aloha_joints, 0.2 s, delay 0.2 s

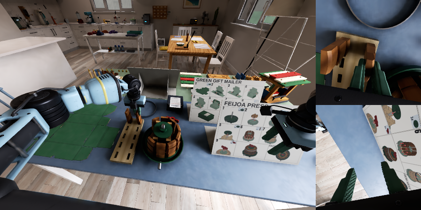R joints 123 74 -96 118 -87 91 -34, 419 -375 220, 0 -1 -100, 98 -22 0, 48. L joints 107 26 -92 69 -94 82 42, 611 187 116, 0 -1 -100, -1 -100 1, 13. Torso joints 430. Base. Camera 184 10 586, 73 9 -67, 12 -99 0
[1.867, 0.461, -1.610, 1.200, -1.635, 1.433, 0.736, 0.12, 2.150, 1.292, -1.680, 2.054, -1.517, 1.594, -0.592, 0.43, 0.430, 0.000, 0.000, 0.000]

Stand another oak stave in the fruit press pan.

[1.913, 0.470, -1.590, 1.222, -1.606, 1.491, 0.710, 0.00, 2.150, 1.292, -1.680, 2.054, -1.517, 1.594, -0.592, 0.43, 0.430, 0.000, 0.000, 0.000]
